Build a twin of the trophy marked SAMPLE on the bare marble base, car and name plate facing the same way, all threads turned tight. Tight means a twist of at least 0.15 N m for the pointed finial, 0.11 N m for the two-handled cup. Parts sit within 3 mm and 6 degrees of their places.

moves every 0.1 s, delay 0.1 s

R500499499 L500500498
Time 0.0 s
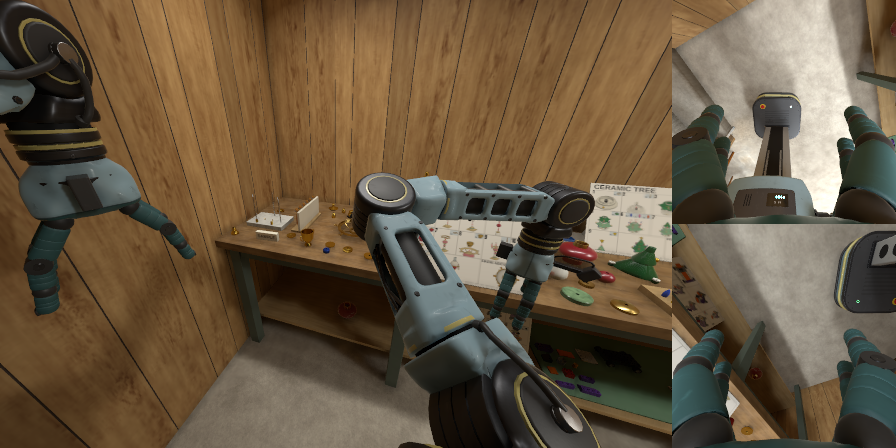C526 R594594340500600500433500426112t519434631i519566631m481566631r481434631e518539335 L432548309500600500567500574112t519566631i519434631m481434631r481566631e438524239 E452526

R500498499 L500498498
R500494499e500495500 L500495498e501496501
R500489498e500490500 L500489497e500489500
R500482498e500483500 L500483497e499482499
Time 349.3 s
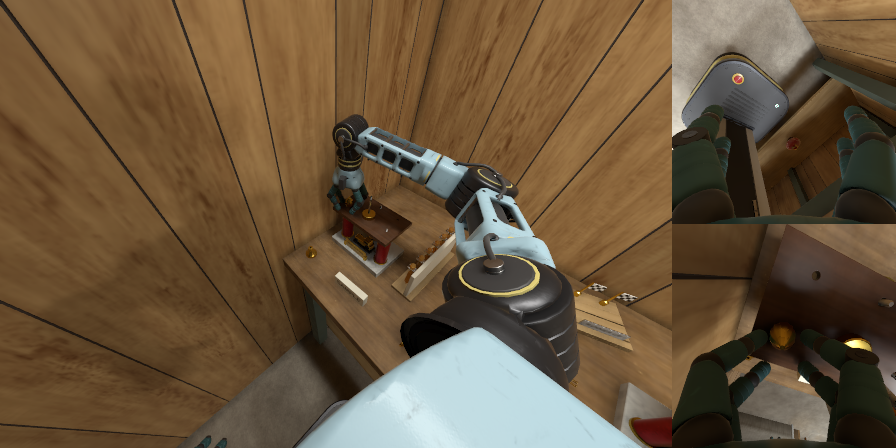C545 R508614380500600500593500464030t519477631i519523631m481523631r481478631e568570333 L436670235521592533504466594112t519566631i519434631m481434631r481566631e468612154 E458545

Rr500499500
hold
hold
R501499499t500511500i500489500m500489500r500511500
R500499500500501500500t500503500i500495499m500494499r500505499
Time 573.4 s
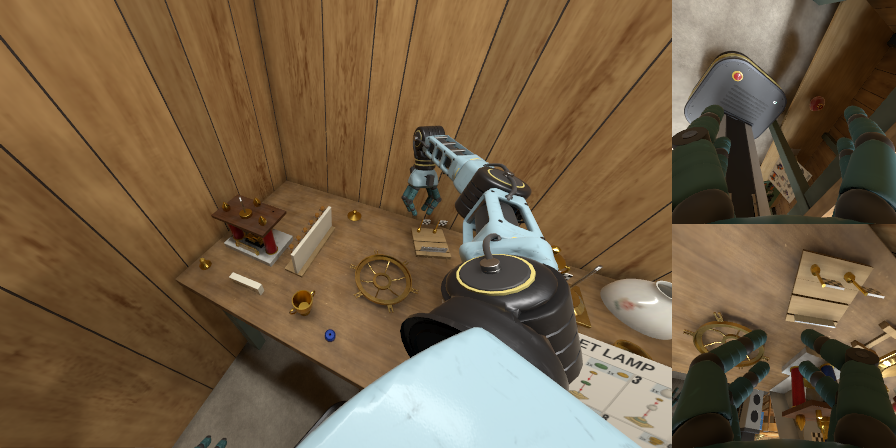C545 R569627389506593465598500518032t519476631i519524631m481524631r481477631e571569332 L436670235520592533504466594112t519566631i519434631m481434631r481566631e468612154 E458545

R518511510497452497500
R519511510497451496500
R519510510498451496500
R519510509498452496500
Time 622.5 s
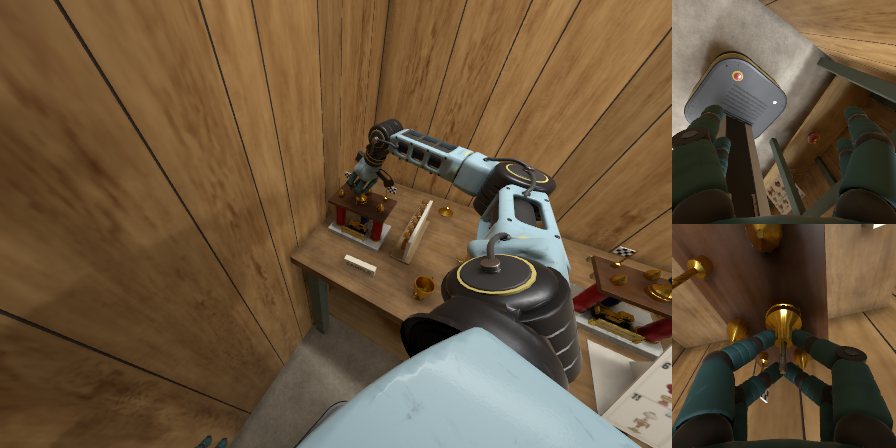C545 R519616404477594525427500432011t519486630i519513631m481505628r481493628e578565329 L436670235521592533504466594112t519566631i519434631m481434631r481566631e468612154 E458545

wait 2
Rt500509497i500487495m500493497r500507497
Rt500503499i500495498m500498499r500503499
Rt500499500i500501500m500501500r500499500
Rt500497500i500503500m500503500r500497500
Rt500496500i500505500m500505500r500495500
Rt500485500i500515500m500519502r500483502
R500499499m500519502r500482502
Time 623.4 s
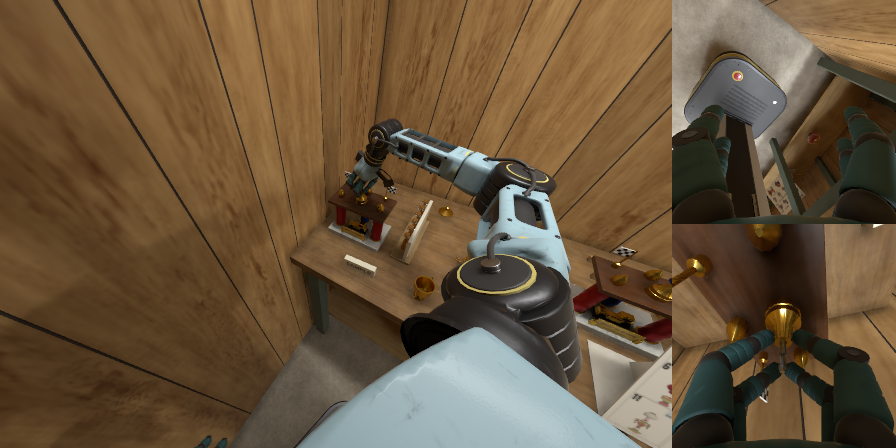C545 R518616404477594526427500432017t519483631i519516631m481508628r481490628e578565329 L436670235521592533504466594112t519566631i519434631m481434631r481566631e468612154 E458545

Rt500491500i500510500m500516502r500485502
Rt500498500i500504500m500509501
Rm500505501r500496501
Rr500497500
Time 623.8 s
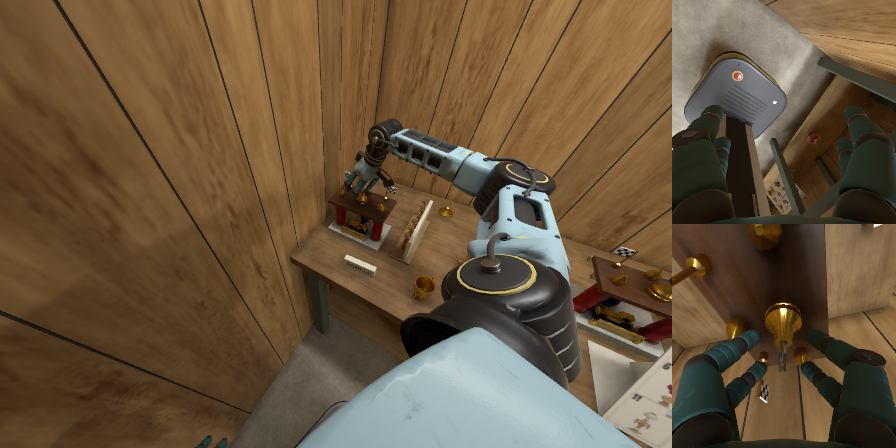C545 R518616404477594526427500432043t519470631i519529631m481527631r481473631e577565329 L436670235521592533504466594112t519566631i519434631m481434631r481566631e468612154 E458545

Rr500498500
hold
R500495499
R500489499
R500478499
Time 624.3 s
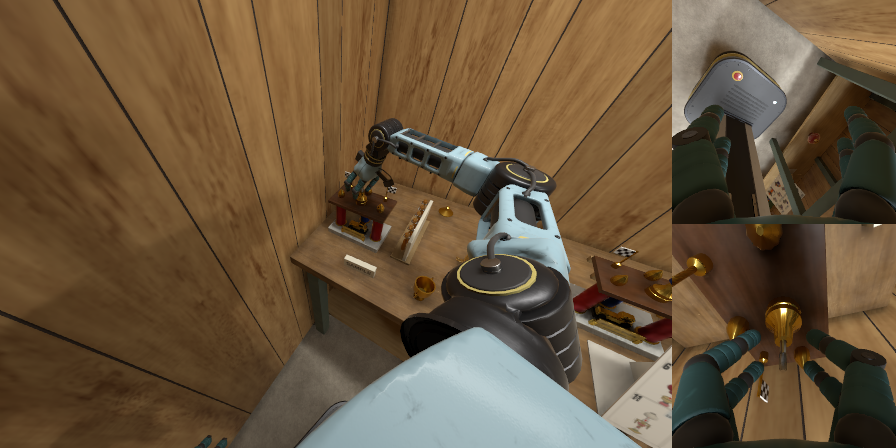C545 R518616404477594526427500432043t519470631i519529631m481529631r481471631e577565329 L436670235521592533504466594112t519566631i519434631m481434631r481566631e468612154 E458545

R500468498
R500461498
R500459498
R500465499
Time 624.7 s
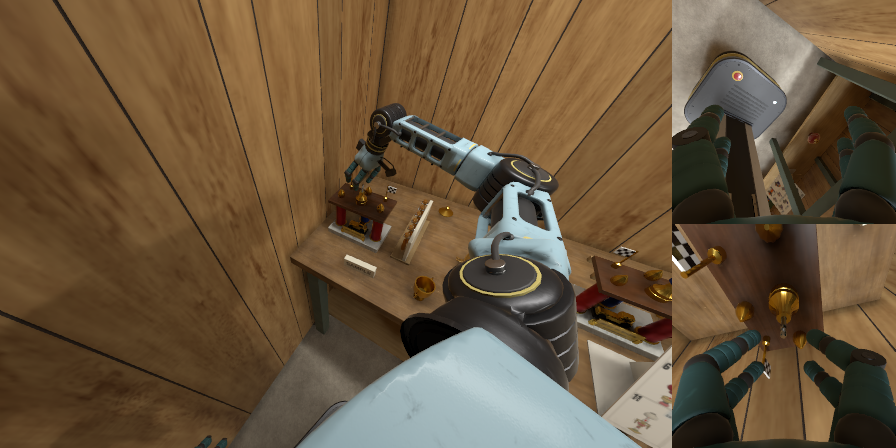C545 R519605404477594526427501432043t519470631i519529631m481529631r481470631e577564329 L436670235521592533504466594112t519566631i519434631m481434631r481566631e468612154 E458545

R500475499
R500485499
hold
hold
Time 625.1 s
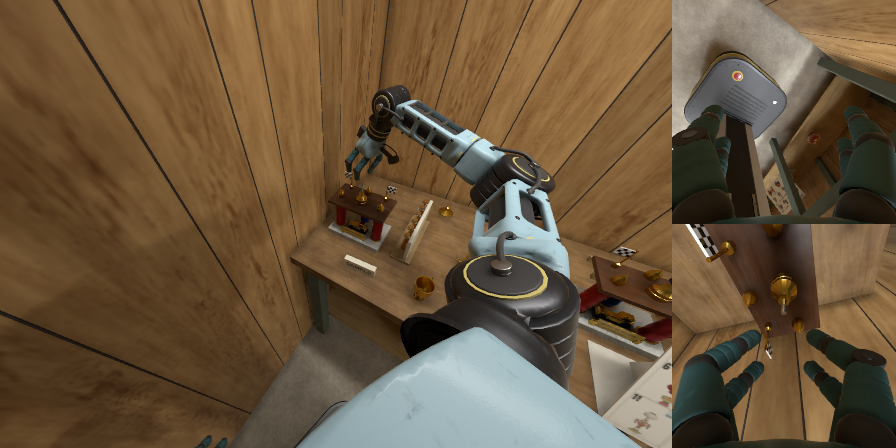C545 R519597404477594526427500432043t519470631i519529631m481529631r481470631e576562330 L436670235521592533504466594112t519566631i519434631m481434631r481566631e468612154 E458545

hold
hold
R500495498e500495500 L500495499e500495500
R500487498e500487500 L500487499e500488500
R500478498e500479500 L500479499e500480500
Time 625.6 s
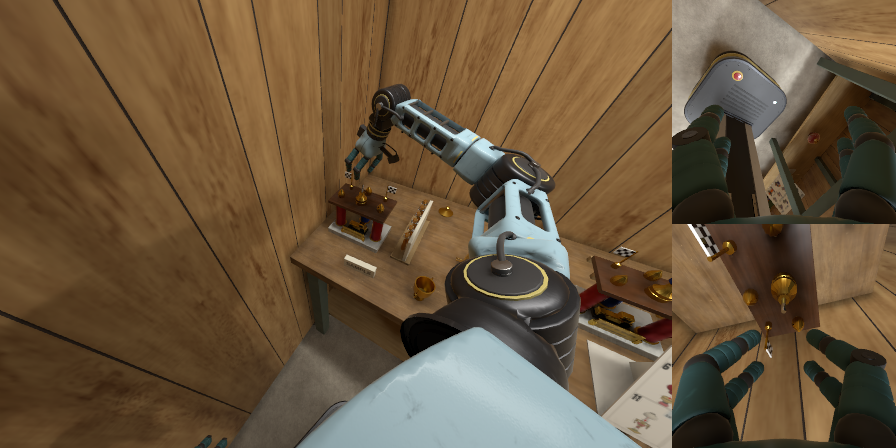C545 R519597404477594526427500432043t519470631i519529631m481529631r481470631e576563330 L436670235521592533504466594112t519566631i519434631m481434631r481566631e468613154 E458545

R500473498e500475500 L500475498e500475500
R500475499e500475500 L500477498e500475500
R500482499e500482500 L500484499e500482500
L500492499
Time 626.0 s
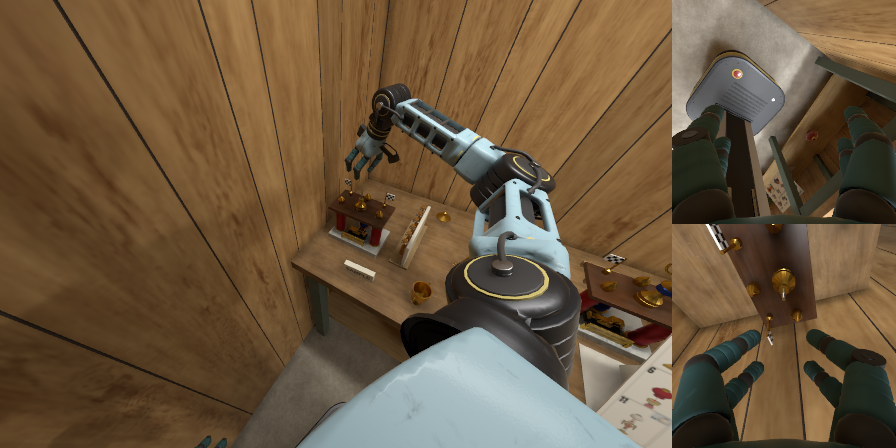C545 R519597404477594526427500432043t519470631i519529631m481529631r481470631e576563330 L436670235521592533504466594112t519566631i519434631m481434631r481566631e468613154 E458545

hold
hold
hold
B499500499
R499499498 B492497494
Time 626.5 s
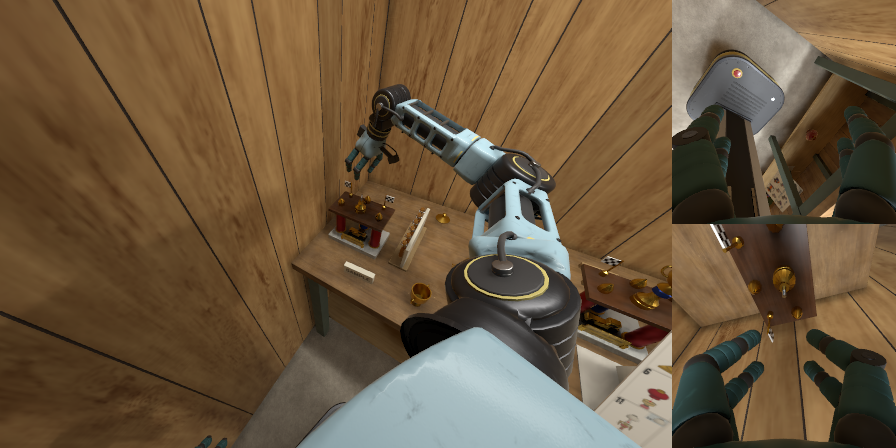C545 R519597404477594526427500432043t519470631i519529631m481529631r481470631e576562330 L436670235521592533504466594112t519566631i519434631m481434631r481566631e468612154 E458545

R500499498 B479493484
B464489474
B453485465
B445483459
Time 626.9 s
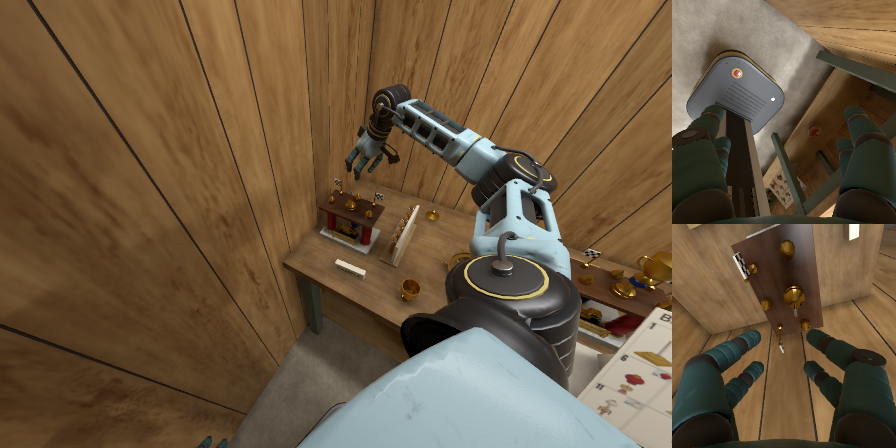C545 R520597403478594525427501432043t519470631i519529631m481529631r481470631e579562328 L438670234521592533504466594112t519566631i519434631m481434631r481566631e471611152 E458545

B441482456
B441482457
B445483460
B454486465
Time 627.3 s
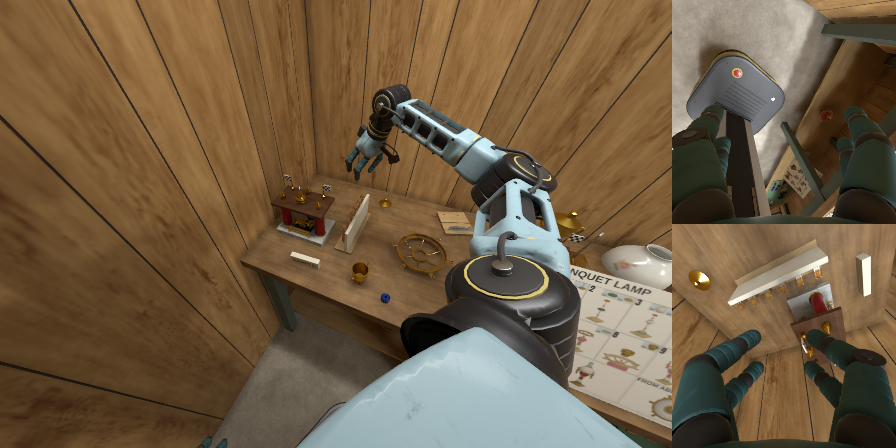C545 R518597404477594526427500432043t519470631i519529631m481529631r481470631e575562330 L436670235520592533504466594112t519566631i519434631m481434631r481566631e467612154 E458545

B465490474
B479493484
hold
hold
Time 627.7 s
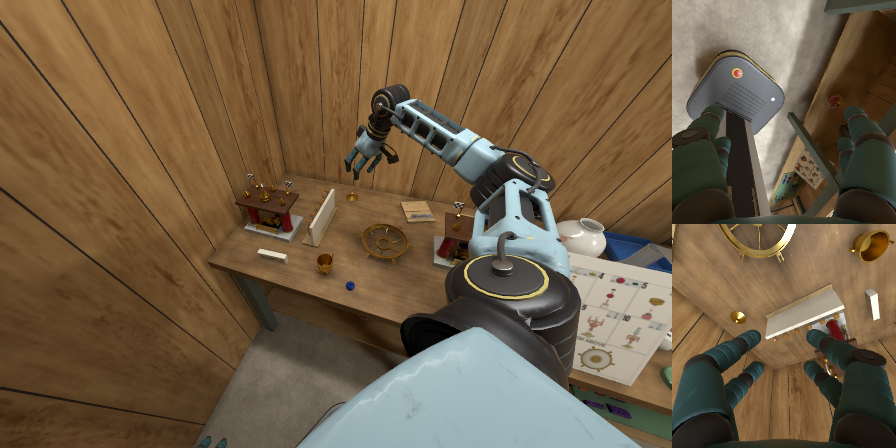C545 R518597404476594526427500432043t519470631i519529631m481529631r481470631e574562331 L435670235520592533504465594112t519566631i519434631m481434631r481566631e466612155 E458545

hold
hold
hold
hold
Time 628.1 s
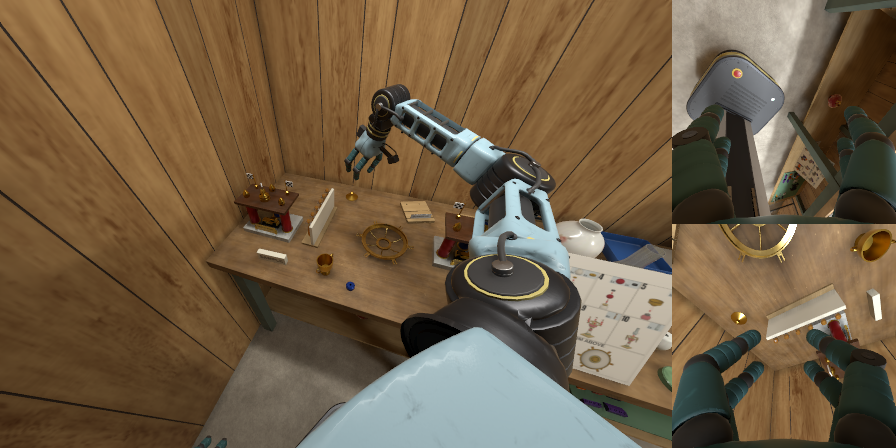C545 R519597404477594525427501432043t519470631i519529631m481529631r481470631e577562329 L437670235521592533504466594112t519566631i519434631m481434631r481566631e469612153 E458545

hold
hold
hold
hold
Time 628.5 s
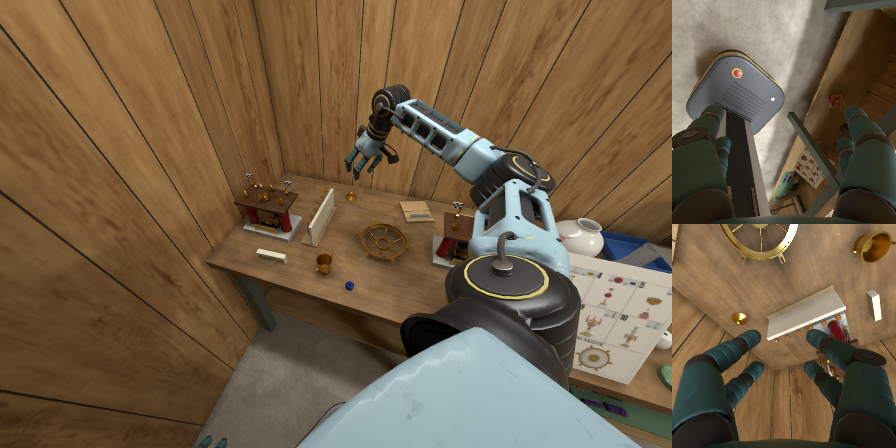C545 R518597404477594526427500432043t519470631i519529631m481529631r481470631e576562330 L436670235521592533504466594112t519566631i519434631m481434631r481566631e468612154 E458545

hold
R499504494500499499500
R498511488499497498500
R495523478498495497500
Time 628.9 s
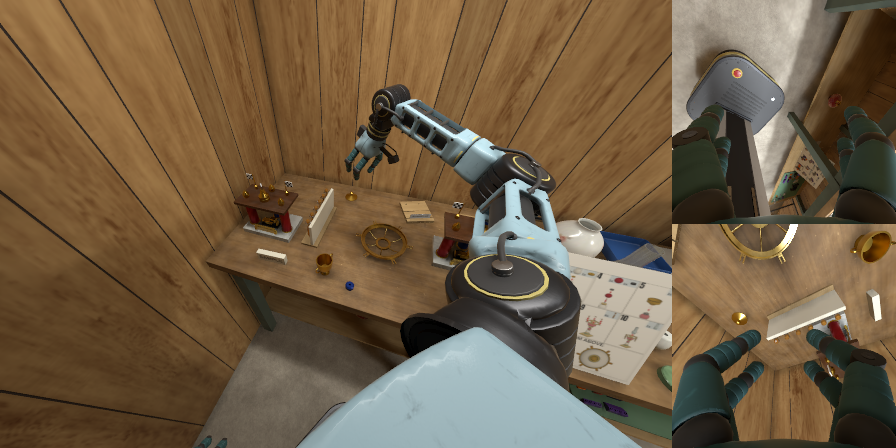C545 R518598404477594526427501432043t519470631i519529631m481529631r481470631e576562330 L436670235520592533504466594112t519566631i519434631m481434631r481566631e468612154 E458545

R494534469497492496500
R492544460496490495500
R492549456495489494500
R491551453495489493500
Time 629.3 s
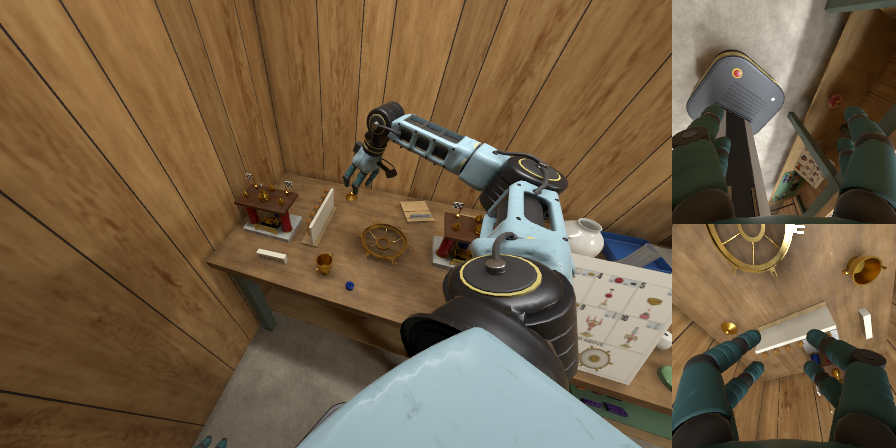C545 R517608395479595522432502426043t519470631i519529631m481529631r481470631e580562327 L436670235521592533504466594112t519566631i519434631m481434631r481566631e468612154 E458545

R490552453495488493500
R490553452495488493500
R490553453495488493500
R490553453495488493500
